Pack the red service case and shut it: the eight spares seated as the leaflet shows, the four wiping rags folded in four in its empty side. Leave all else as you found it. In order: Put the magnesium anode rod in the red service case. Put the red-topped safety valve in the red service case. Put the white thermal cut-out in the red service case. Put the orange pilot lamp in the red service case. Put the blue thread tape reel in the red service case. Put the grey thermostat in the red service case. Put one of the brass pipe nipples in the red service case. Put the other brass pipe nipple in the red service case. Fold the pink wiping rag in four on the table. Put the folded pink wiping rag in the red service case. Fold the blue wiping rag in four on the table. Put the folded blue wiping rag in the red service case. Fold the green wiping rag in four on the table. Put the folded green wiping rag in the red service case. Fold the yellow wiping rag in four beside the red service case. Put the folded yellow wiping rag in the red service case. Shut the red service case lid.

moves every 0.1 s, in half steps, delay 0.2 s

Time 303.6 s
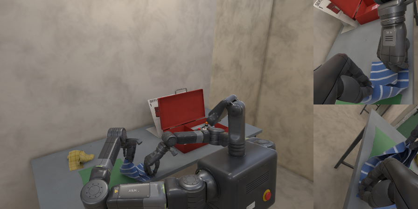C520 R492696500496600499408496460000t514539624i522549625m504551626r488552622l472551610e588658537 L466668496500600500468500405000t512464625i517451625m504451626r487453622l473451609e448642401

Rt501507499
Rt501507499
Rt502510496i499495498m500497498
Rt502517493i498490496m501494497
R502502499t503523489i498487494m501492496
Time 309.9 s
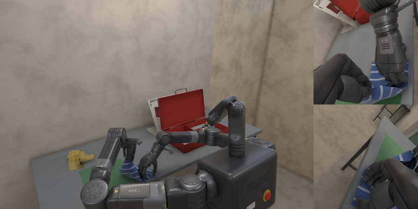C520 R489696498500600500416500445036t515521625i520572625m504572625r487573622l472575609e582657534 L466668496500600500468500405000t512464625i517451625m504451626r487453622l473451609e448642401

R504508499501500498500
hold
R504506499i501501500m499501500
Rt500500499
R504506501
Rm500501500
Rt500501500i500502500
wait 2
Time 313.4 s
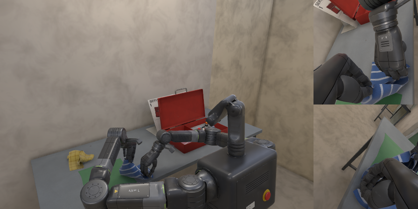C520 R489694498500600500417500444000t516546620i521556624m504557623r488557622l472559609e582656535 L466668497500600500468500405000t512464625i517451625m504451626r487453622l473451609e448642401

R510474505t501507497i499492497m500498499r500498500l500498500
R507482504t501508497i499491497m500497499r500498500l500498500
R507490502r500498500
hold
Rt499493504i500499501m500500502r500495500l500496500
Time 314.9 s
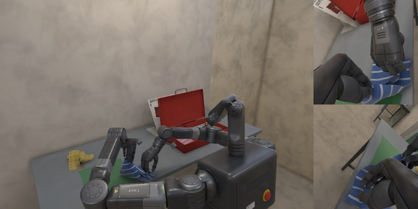C520 R491689499500600500417500444019t515530624i521563626m504565625r487564622l471567610e583654536 L466668496500600500468500405000t512464625i517451625m504451626r487453622l473451609e448642401

R498512492
R498512494
R501514498
R502514499
R502512501
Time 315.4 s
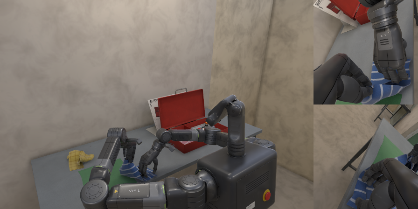C520 R490692497500600500417500444036t515521624i521572625m504572625r487572621l472575610e582655534 L466668496500600500468500405000t512464625i517451625m504451626r487453622l473451609e448642401

R502508501
R502504499
hold
hold
R504498499
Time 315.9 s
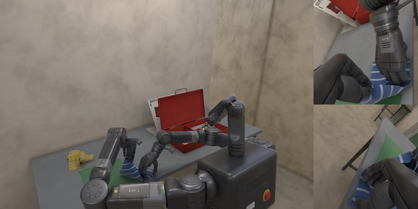C520 R489695497500600500417500444036t515521624i521572625m504572625r487573621l472575610e582657534 L466668496500600500468500405000t512464625i517451625m504451626r487453622l473451609e448642401

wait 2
R502500499
R502504499
R502506499
R502504499
R502504501
hold
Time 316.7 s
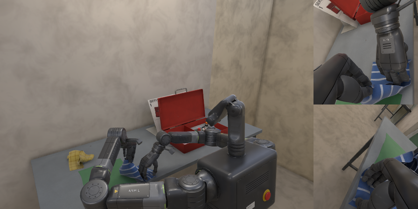C520 R489696497500600500417500444036t515521624i521572625m504572625r487573621l472575610e582658534 L466668496500600500468500405000t512464625i517451625m504451626r487453622l473451609e448642401

hold
Rt500501500i500499500m500499500r500499500
Rt500505500i500495500m500495500r500495500l500496500
hold
R504504499i500495500m500495500r500496500l500496500
Rt500504500i500495500m500495500r500496500l500495500
Ri500495500m500495500r500496500l500495500
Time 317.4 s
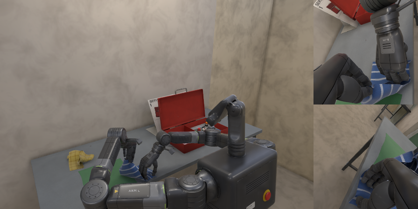C520 R489696497500600500417500444028t515525624i521568625m504568625r487568621l472571610e582658534 L466668496500600500468500405000t512464625i517451625m504451626r487453622l473451609e448642401

Rt500504500i500495500m500495500r500496500l500495500
Rt500504500i500495500m500495500r500496500l500494500
Rt500504500i500495500m500495500r500496500l500494500
Rt500504500i500495500m500495500r500496500l500494500
R502502501t500505500i500495500m500495500r500495500l501494500
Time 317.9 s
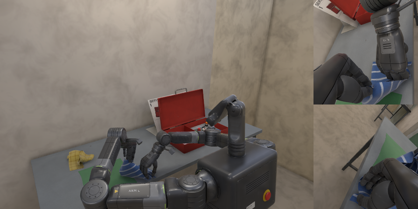C520 R489696497500600500417500444017t515529624i521561625m504560625r487562621l472563610e582658534 L466668496500600500468500405000t512464625i517451625m504451626r487453622l473451609e448642401

Rt500505500i500495500m500495500r500495500l501494500
R504504501t500505500i500495500m500495500r500495500l500494500
Rt500506500i500494500m500495500r500495500l500494499
R504504501t500506500i500494500m500494500r500495500l500494499
Rt500507499i500493498m500494499r500495500
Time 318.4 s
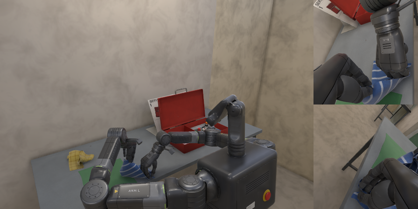C520 R489696497500600500417500444005t515534625i521554626m504553626r487555622l472554610e582658534 L466668496500600500468500405000t512464625i517451625m504451626r487453622l473451609e448642401

Ri500495499m500498499r500494500
R502504501t502515495i499492497m500496497
Rt503523492i499488495m501495497
Rt505526490i498487495m501494497
Rm501493497
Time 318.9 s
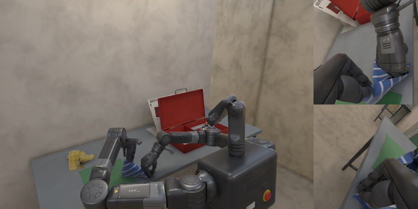C520 R489696497500600500417500444000t513536625i521549625m504549625r487548622l472549609e582658534 L466668496500600500468500405000t512464625i517451625m504451626r487453622l473451609e448642401

hold
hold
R504494501
R504490501500502500500
R507482502
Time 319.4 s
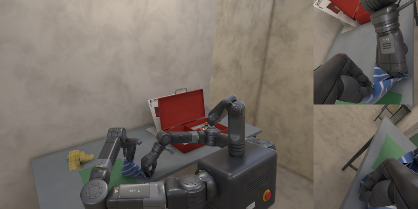C520 R489696497500600500417500444000t511538624i518543623m504551626r487547622l472549609e582658534 L466668496500600500468500405000t512464625i517451625m504451626r487453622l473451609e448642401

R509476504
R510470505500500500500
R509472504
R507478504
R507484502
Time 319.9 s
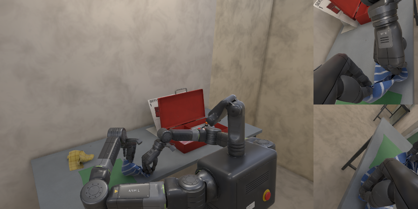C520 R491691498500600500416500445000t510539624i518543623m504552627r487547622l472549609e583656535 L466668496500600500468500405000t512464625i517451625m504451626r487453622l473451609e448642401

hold
R504496501
hold
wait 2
R509488504500508500500 L508490500500498500500
R515476510500516500500 L515484500500496500500
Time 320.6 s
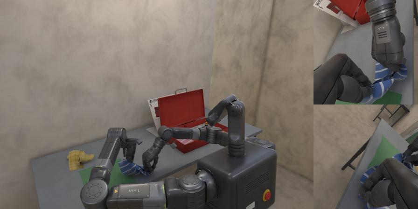C520 R491689499500600500416500445000t510539624i518543623m504552627r487547622l472549609e583654536 L466668496500600500468500405000t512464625i517451625m504451626r487453622l473451609e448642401

R525462516500522500500 L521476500500492500500
R530456518500526500500 L525472499500490500500
R531454520500530500500 L527470498500490500500
R531454520500532500500 L527470500500490500500
R531454520500530500500 L525470501500490500500
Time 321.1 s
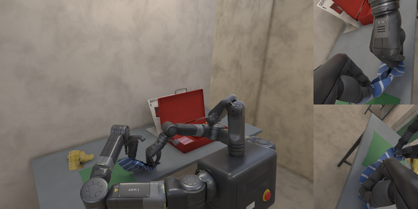C520 R496682502500600500409500459000t510539624i518543623m504552627r487547622l472549609e588651539 L469664496500600500474500404000t512464625i517451625m504451626r487453622l473451609e448641401

R531454522500530500500e529464514 L527470500500490500500
R533454520500530500500t507523491 L527470500500492500500
R533456520500528500500 L529472500500492500500
R535456519500524500500 L529474498498490501500
R535456519500522500500 L529474500501490502500
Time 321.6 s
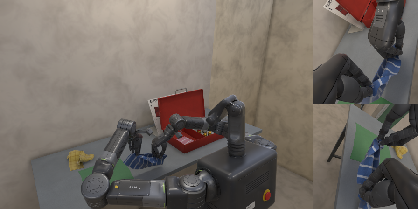C520 R503671507500600500401500485000t510539624i518543623m504552627r487547622l472549609e596643542 L476657497500600500481500402000t512464625i517451625m504451626r487453622l473451609e448638404

R537456518502520499500 L529472500501490502500
R537456520502520499500 L529472500500492500500
R537456518500520500500 L529472500500490500500
R537458518499520498500 L529474500500490500500
R537458518499520498500 L529472500500490500500
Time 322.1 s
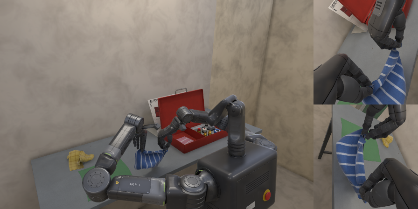C520 R512661512500600500400500503000t510539624i518543623m504552627r487547622l472549609e603637545 L482651497500600500489500401000t512464625i517451625m504451626r487453622l473451609e448634407

R537456518500520500500 L527472498498492501500
R537456518500520500500 L527472498500492500500
R537458518500520500500 L527472498500492500500
R536456515500520500500 L524470497500492500500
R537454512500520500500 L524468497498492501500e507470517
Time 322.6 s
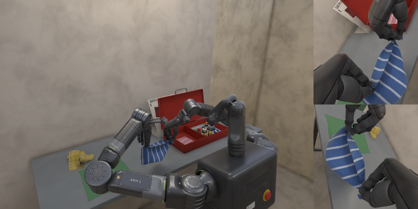C520 R520650517500600500402500520000t510539624i518543623m504552627r487547622l472549609e609631545 L488645497500600500497500400000t512464625i517451625m504451626r487453622l473451609e449630412

R536454508502520499500 L522468496500492500500
R535454506502520499500 L522468496501492502500
R534452503499520498500 L521468494501492502500
R534452501499520498500e515464494 L519468494500492500500
R527460500500518500500e513470494 L515474496498494501500
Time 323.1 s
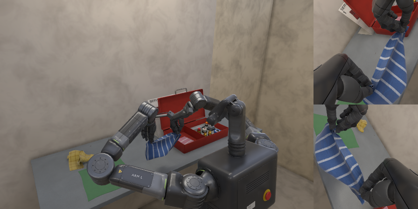C520 R527641519500600500406500535000t510540624i518543623m504553627r487547622l472549609e614624545 L493638496500600500504500400000t513464625i517451625m504451626r487453622l473451609e450624416

R521472502502512499500e511476495 L511482495498496501500
R513484502502506499500 L505488496
hold
hold
hold
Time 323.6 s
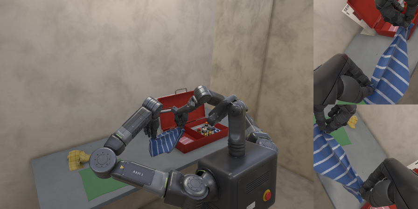C520 R533633519500600500411500546000t510540624i518543623m504553628r487547622l472549609e617617544 L497633496500600500508500400000t513463625i517451625m504451626r487453622l473451609e452620419

hold
hold
hold
hold
hold
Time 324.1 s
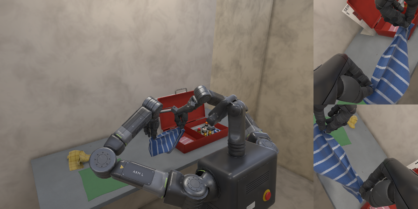C520 R533632519500600500412500547000t510540624i518543623m504553628r487547622l472549609e617617544 L497633496500600500508500400000t513463625i517451625m504451626r487453622l473451609e452620419

hold
R507498494497506503500 L504498491501494498500
R511496488495512506500 L508496483503488495500
R517492480492518509500 L512494476504482491500
R522490475492522509500 L516492470505478488500
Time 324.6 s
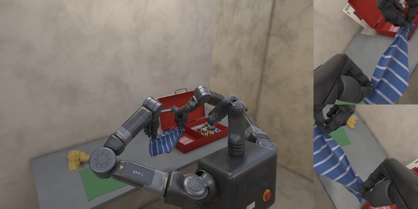C520 R533632519499600499413500549000t510540624i518543623m504553628r487547622l472549609e617617544 L497633495501600501511500401000t513463625i517451625m504451626r487453622l473451609e452620419

R523492470490524509500 L518492468505474488500
R521492471490526509500 L518492468505474488500
R521492471489526512500 L518492470504474486500
R521490473491524511500 L519492472506476486500
R519492478492520509500 L516492477505480488500
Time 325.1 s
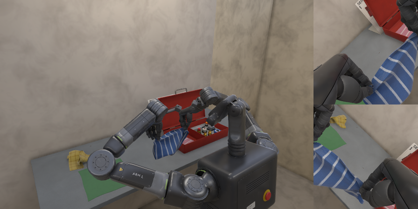C520 R537631512490599492424498565000t509540624i518543623m504553628r487547622l472549609e620615543 L502631489510599506530503405000t513464625i517451625m504451626r487453622l473451609e451619414

R512494484495514506500 L511494482502486493500
R507496490497508503500 L507496490
hold
L504498499500500500500
L502498499
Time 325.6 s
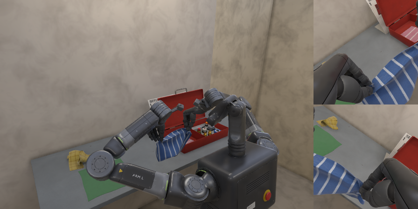C520 R540630508483598489433497574000t509540624i518543623m504553628r487547622l472549609e621613542 L504630484516598511543503410000t513463625i517451625m504451626r487453622l473451609e451617411

hold
hold
hold
hold
hold
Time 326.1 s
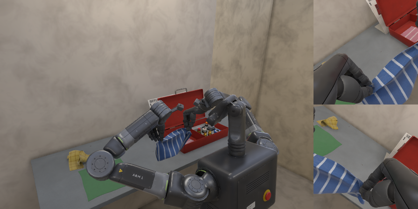C520 R540629508483598489433497575000t509540624i518543623m504553628r487547622l472549609e621613542 L504630484517598511543503410000t513463625i517451625m504451626r487453622l473451609e451617411

hold
R502516499 L504514499
R502534499 L504534499
R502556499 L502556499e491524484
R502564499 L502564499
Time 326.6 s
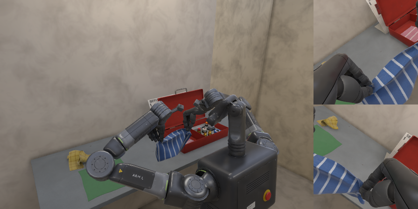C520 R540632508484598489433497574000t509540624i518543623m504553628r487547622l472549609e621613543 L505632484516598511543503410000t513463625i517451625m504451626r487453622l473451609e451618411

R502572499 L502570501
R502572499 L502570501
R502574499500498500500e510536507 L502572501
R502572499 L502572499
R502572501 L500572500
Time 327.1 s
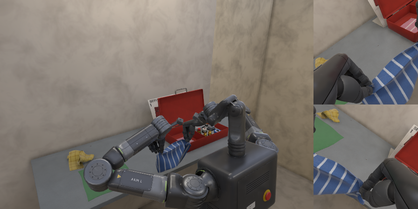C520 R540648509483598489433497575000t509540624i518543623m504553628r487547622l472549609e622622545 L505649485517598511543502410000t513463625i517451625m504451626r487453622l473451609e449625409

R501572502 L501572502
R499572502498500501500 L499572504
R499572504498500499500 L499572504499500498500
R499572504 L497572505
R497570505 L497570505498500499500
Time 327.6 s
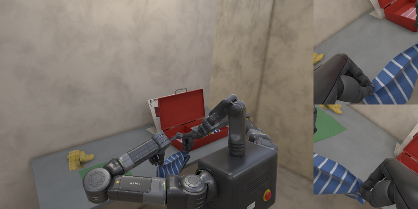C520 R539667509484598488433498574000t509540624i518543623m504553628r487547622l472549609e624633547 L504668486517598510543502410000t513463625i517451625m504451626r487453622l473451609e448634407

R496568507498500499500 L496568507e499528498
R494562514e508534500 L491562513
R486552525 L484550525
R479538535502500501500 L477538536
R470524548 L470522548502500501500
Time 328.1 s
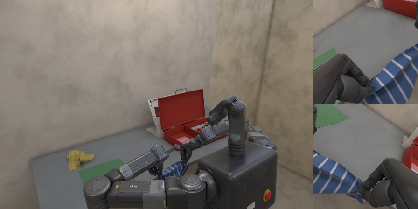C520 R538684512485598486433500574000t509540624i518543623m504553628r487547622l472549609e626644547 L502685488518598509542500409000t513463625i517451625m504451626r487453622l473451609e448643406

R464514554 L464514554
R461510559503500503500 L460508557502500501500
R461508559e491502498 L461508559502500501500
R461506559e487498500 L461506559503500503500
R461504559502502501500e485498500 L463504559
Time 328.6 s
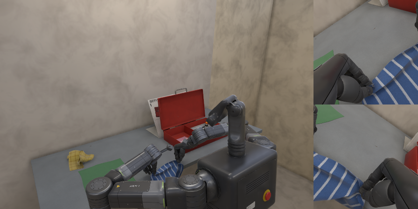C520 R530689523484598488432499574000t509540624i518543623m504553628r487547622l472549609e626648547 L495690500518598510542501409000t513463625i517451625m504451626r487453622l473451609e448647410

R461504559e482502501 L461502559502500501500
R462502561503500503500e481502499 L462500561504500501500
R462500561 L459502560
R462498561 L461500559
R463500559502500501500 L461500559502500501500e507494540
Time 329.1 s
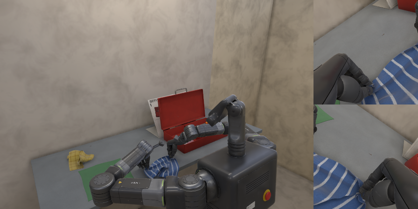C520 R519691540483598489433497574000t509540624i518543623m504553628r487547622l472549609e622648547 L484692517516598512542504409000t513463625i517451625m504451626r487453622l473451609e449648417

R461502559 L462500561e510496541
R461500559 L460498562503498503500e512498542
R462500561502502501500 L461500559
R462500561 L461500559
R461500559503500503500 L461502559502500501500
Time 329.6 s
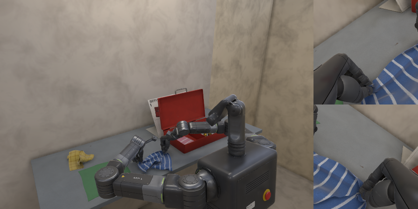C520 R510692554483598490433496574000t509540624i518543623m504553628r487547622l472549609e615648546 L475692531516598513542505409000t513463625i517451625m504451626r487453622l473451609e452647427

R461500559 L461500559
R461500559e454498491 L461500559
R461500559502500501500e447496488 L462498561502500501500
R463500559e446500485 L462500557
R470498546e452500485 L470500546
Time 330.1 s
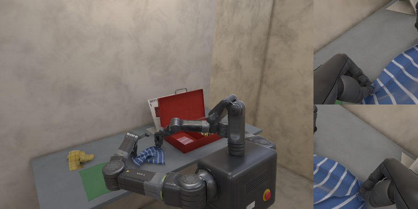C520 R499693571482598491433494574000t509540624i518543623m504553628r487547622l472549609e604649544 L464693547515598514542506409000t513463625i517451625m504451626r487453622l473451609e456648438

R478498533502502501500 L478500533502498501500
R490498515 L490498515
hold
L501498498501500502500
hold
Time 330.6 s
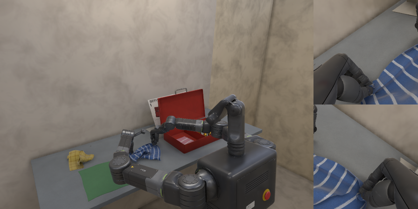C520 R493693580481598493433493574000t509540624i518543623m504553628r487547622l472549609e594648542 L457693557515598515542507410000t513463625i517451625m504451626r487453622l473451609e461649448

hold
R502498499 L502498499
Lt504475490
L502496499t503484494i503506498m500500498r499494501l498494501
L501494498t502501498i503492500m500490499r499486501l498487501
L501492498t501513499i502480501m500476502r499479500l499477500
L501490498t501516500i501480501m500480501r500484500l501484500
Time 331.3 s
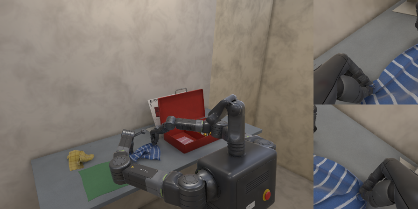C520 R493693580481598493433492574000t509540624i518543623m504553628r487547622l472549609e594648542 L457693557514598515542508410000t514464625i519451625m504450625r487450622l472448610e461649448

L502490499i501483500m500488500r501492499l501492499
L502492499t500505500i501494499r501495499l501496499
L502490499
L502486499
L501474498
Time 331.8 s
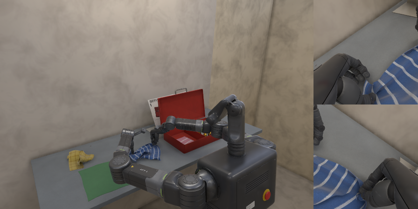C520 R493693580481598493433492574000t509540624i518543623m504553628r487547622l472549609e594648542 L457692557514598515542508410034t515478624i521429626m504429626r487431622l472429609e461648448

L503464497l500499500
L501448498e500472506
L505444496500502500500e500468506
L512452484497508505500
L523466470492514509500
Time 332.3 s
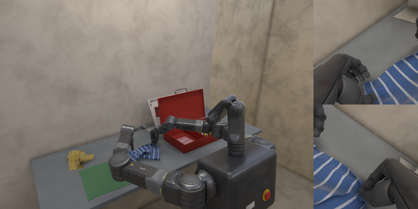C520 R493693580481598493433492574000t509540624i518543623m504553628r487547622l472549609e594648542 L457684557514598515542508410034t515478624i521429625m504429626r487429621l472426609e461645448

L533472457487522514500
L541470446486526517500
L547470440486528517500
L551474437487528514500
L558482435490526509500
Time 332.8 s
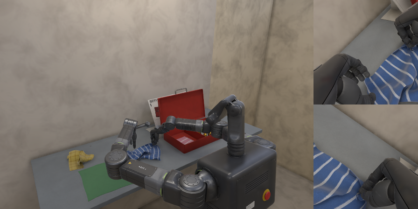C520 R493693580481598493433492574000t509540624i518543623m504553628r487547622l472549609e594648542 L463677549507600507529505404034t515478624i521429625m504429626r487428621l472426609e458639444

L564490433495524506500e481492458
L569496430498522501500e481496456
L568496432499522498500e483498457
L557498444499518498500
L539498464500512500500
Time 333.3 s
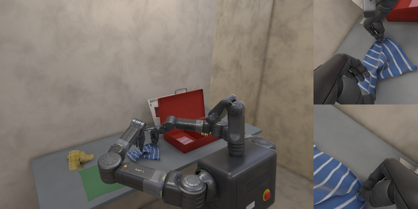C520 R493693580481598493433492574000t509540624i518543623m504553628r487547622l472549609e594648542 L476673532499600500508501400034t515478624i521429625m504429626r487428621l472426609e454636434

L522500481
hold
hold
hold
R503480495 L498494492502498493500t500505500i500494500m500494499r500494500l500495500
